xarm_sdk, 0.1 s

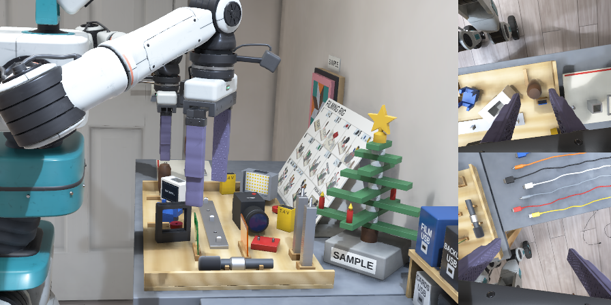R 330 -389 253, 0 0 -100, -42 -91 0, 128. L 334 305 131, 0 1 -100, 6 100 1, 55. Base. Camera 168 -1322 535, 20 95 -24, 98 -19 5
right.set_servo_cartesian([330.2, -389.3, 252.9, 179.9, 0.0, -25.0])
right.set_gripper_position(850)
left.set_servo_cartesian([334.3, 305.2, 130.5, 179.4, 0.1, 176.3])
left.set_gripper_position(365)
base.move(0.0, 0.0, 0.0)

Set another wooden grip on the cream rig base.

right.set_servo_cartesian([330.0, -389.3, 252.7, 180.0, 0.0, -25.0])
left.set_servo_cartesian([334.8, 304.7, 126.6, 179.9, -0.1, 176.6])
